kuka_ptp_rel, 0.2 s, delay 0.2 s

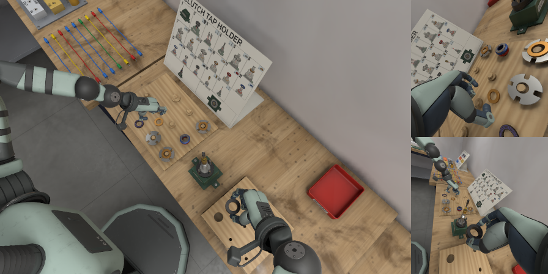R joints 170 65 38 107 54 -50 -55, 404 -254 269, -25 37 -89, 83 56 0, 17, tips 13 19 104, 13 60 105, 5 38 53, -8 37 47. L joints 137 39 31 116 23 2 -50, 504 168 55, -1 -1 -100, -85 52 1, 29, tips 13 -11 90, 13 -68 91, 6 -37 62, -8 -34 55. Torso joints 639. Base. Camera 325 -253 847, 28 26 -93, 63 -77 -3

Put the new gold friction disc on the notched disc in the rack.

R: PTP_REL {A1 -0.08, A2 -0.06, A3 0.01, A4 -0.04, A5 -0.07, A6 0.00, A7 0.02}
R: GRIP(1.5)
L: PTP_REL {A1 -0.20, A2 -0.06, A3 0.00, A4 -0.11, A5 -0.10, A6 0.07, A7 -0.04}
L: GRIP(29.5)
